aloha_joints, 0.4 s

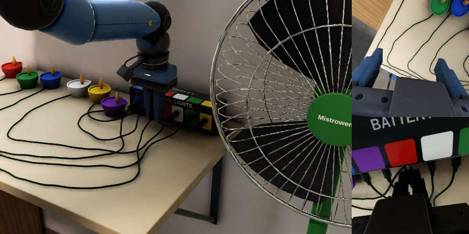R joints 28 13 65 0 -77 -4, 460 -420 43, 3 -1 -100, -41 -91 0, 12. L joints -20 28 77 0 -105 20, 569 41 228, 0 0 -100, 0 -100 0, 94. Torso joints 805. Base. Camera -432 -538 505, 88 7 -46, 9 -100 2
[-0.342, 0.487, 1.342, 0.000, -1.829, 0.345, 1.00, 0.495, 0.232, 1.139, 0.002, -1.337, -0.073, 0.13, 0.805, 0.000, 0.000, 0.000]

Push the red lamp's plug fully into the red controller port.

[-0.342, 0.486, 1.344, 0.000, -1.830, 0.345, 1.00, 0.493, 0.280, 1.075, 0.002, -1.320, -0.071, 0.00, 0.805, 0.000, 0.000, 0.000]
